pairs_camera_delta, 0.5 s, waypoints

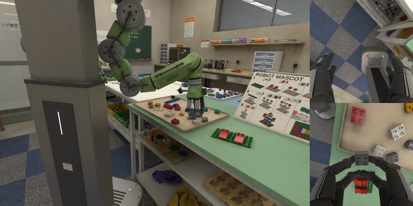R 204 61 800, 11 97 23, 55 -25 80, 25, tips 19 -19 146, 18 22 146, -18 4 141, -18 -6 142. L -430 -156 1190, -1 95 30, 96 9 -25, 126, tips 18 74 147, 18 -74 147, -18 -74 147, -18 74 147. Base. Camera 369, 1 -95 -30

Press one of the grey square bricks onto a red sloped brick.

R: position x=+103 y=+12 z=-59 rotation rx=-0.2 ry=-0.5 rz=+0.0 grip=-14 thumb thumb_x=+0 thumb_y=+25 thumb_z=-11 index index_x=+0 index_y=-37 index_z=-18 middle middle_x=+0 middle_y=-18 middle_z=-10 ring ring_x=+0 ring_y=+19 ring_z=-10 | L: position x=+1 y=+0 z=+0 rotation rx=+0.1 ry=+0.0 rz=+0.0 | base forward=+0 left=+0 turn_left=+0.0
